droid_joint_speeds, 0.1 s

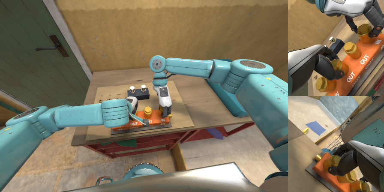R joints 89 27 -91 90 113 -103 -117, 400 -138 111, 0 0 -100, -100 -5 0, 38, tips 15 20 124, 24 73 125, 6 73 124. L joints 67 20 -80 129 27 -103 78, 399 12 110, 1 1 -100, -97 23 -1, 38, tips 16 -20 124, 24 -72 125, 6 -73 125. Torso joints 267. Base. Head -8 51. Camera 160 -10 536, 62 -8 -78, -13 -99 0

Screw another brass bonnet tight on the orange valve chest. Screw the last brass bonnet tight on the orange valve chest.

[-0.19, 0.56, 0.23, 0.33, 0.12, 0.85, 1.35, 0.77, 0.000, 0.000, 0.000, 0.000, 0.000, 0.000, 0.000, 0.000, 0.000, 0.20, 0.62, 0.04, -0.08, 0.88, 1.58, -1.88, 0.77, -0.004, 0.011, 0.008, 0.000, 0.000, 0.000, 0.000, 0.000, 0.000, 0.001, 0.000, 0.000, 0.00, 0.00, 0.00]
